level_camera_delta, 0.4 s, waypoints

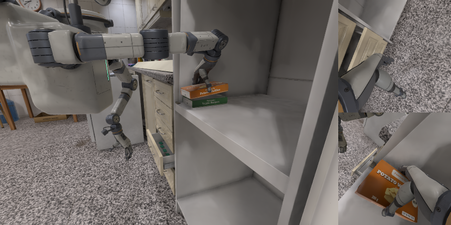R 149 122 733, 8 100 4, -31 -1 95, 96, tips 16 -22 118, 21 114 119, 4 112 122, -13 112 119, -28 106 101. L -317 522 822, -40 91 9, -90 -41 17, 96, tips 15 12 123, 21 -106 124, 4 -106 125, -13 -107 122, -28 -104 102. Camera 959, -1 31 95, 100 3 0

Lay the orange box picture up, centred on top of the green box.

R522519510504499486500t497508502i500489504m500494501r501491503l500500500 L500500500
